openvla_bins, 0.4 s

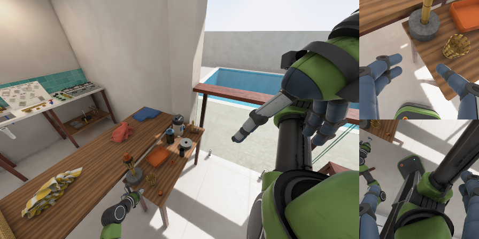R 186 30 227, 0 76 65, 100 -2 3, 126, tips 0 -75 146, 12 74 147, -12 74 147. L -288 459 749, -30 29 91, 88 -28 38, 54, tips 0 36 146, 12 -35 146, -12 -35 146. Base. Head -20 36. Camera 1751, 0 -81 -59

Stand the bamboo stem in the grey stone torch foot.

128 128 128 128 128 128 255 128 128 128 128 128 128 128 128 128 128 128 128 128 128 128 111 128 128 128 128 128 128 128 128 128 159 49 129 128 128
